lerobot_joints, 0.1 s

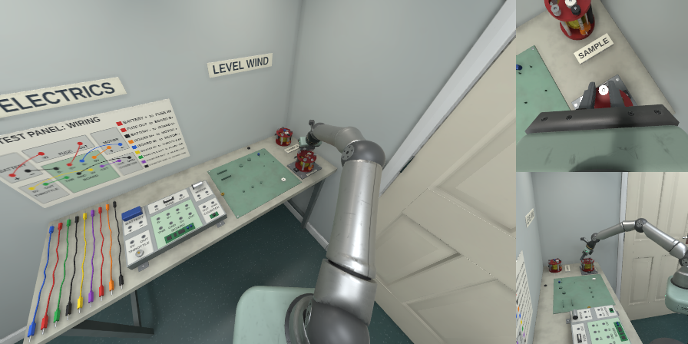R joints 21 60 26 61 -22 31 -7, 826 -84 103, 54 7 -84, 15 -99 1, 23. Torso joints 529. Head 2 45. Camera 13 153 719, 70 3 -71, 4 -100 0
{"j1.pos": 21.2, "j2.pos": 59.7, "j3.pos": 26.1, "j4.pos": 61.3, "j5.pos": -21.6, "j6.pos": 31.4, "j7.pos": -6.9, "grip.pos": 21, "t1.pos": 529.2, "pan.pos": 2.2, "tilt.pos": 45.4}

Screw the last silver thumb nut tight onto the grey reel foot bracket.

{"j1.pos": 28.8, "j2.pos": 68.7, "j3.pos": 43.0, "j4.pos": 50.0, "j5.pos": -20.9, "j6.pos": 45.4, "j7.pos": -39.0, "grip.pos": 21, "t1.pos": 529.3, "pan.pos": 2.2, "tilt.pos": 45.4}
